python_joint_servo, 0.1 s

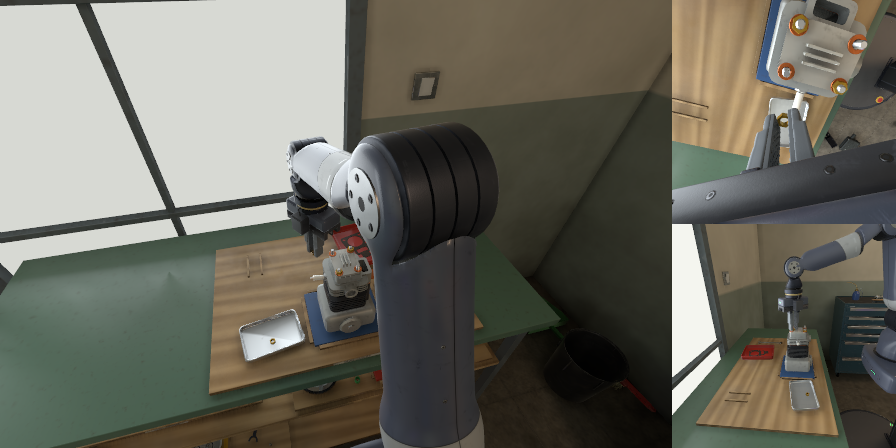R joints -7 29 79 0 72 -116, 518 59 254, -1 1 -100, -84 -55 1, 12. Torso joints 543. Base. Camera 23 133 758, 73 -18 -65, -24 -97 0
arm.servo_j([-0.125, 0.514, 1.372, 0.007, 1.264, -2.026])
arm.gripper.move(0.012)
torso.move(0.543)
base.move(0.000, 0.000, 0.000)

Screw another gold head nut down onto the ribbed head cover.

arm.servo_j([-0.050, 0.526, 1.356, 0.003, 1.271, -2.387])
arm.gripper.move(0.000)
